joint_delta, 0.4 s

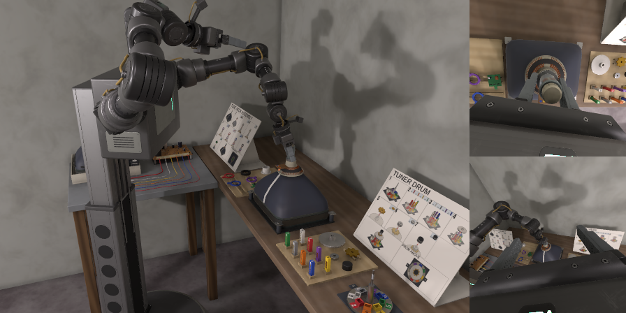R joints 122 49 -44 140 -71 6 -29, 384 -124 1496, 61 74 -29, 78 -61 8, 110. L joints 103 27 -120 104 -65 -13 3, 576 236 1003, 30 9 -95, 31 -95 1, 40. Torso joints 829. Base. Camera 599 -1378 1650, -15 92 -37, 99 15 -1

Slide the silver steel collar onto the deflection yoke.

R500500500499500500499500 L501499500500499500501522 B500500500
